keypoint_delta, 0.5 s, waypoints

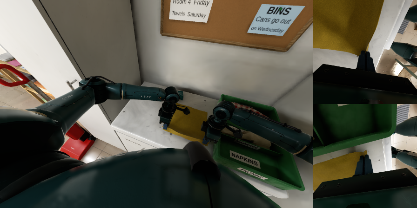R 244 530 215, -5 98 -17, -39 -17 -91, 2. L 51 532 297, -6 98 -18, -38 -19 -91, 2. Base. Camera 581, 0 75 66, 100 0 0

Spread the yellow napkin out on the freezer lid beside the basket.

R494526486504501507501500498 L496525486498500498501501506 B500500500
